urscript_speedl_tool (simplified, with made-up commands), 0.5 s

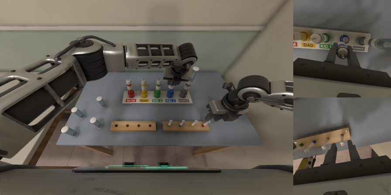R 298 420 181, 0 100 0, 100 0 -1, 31. L 137 378 367, 5 94 33, 99 0 -14, 27. Base. Head 0 54. Camera 535, 0 81 58, 100 0 0

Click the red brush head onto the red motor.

right: speedl(in_tool([0.000, 0.000, 0.000, 0.00, 0.00, 0.00]), a=5)
right: rq_move(184)
left: speedl(in_tool([0.021, 0.023, 0.029, -0.01, 0.01, 0.02]), a=5)
left: rq_move(213)
set_base([0.000, 0.000, 0.000])
set_head([0.00, 0.00])
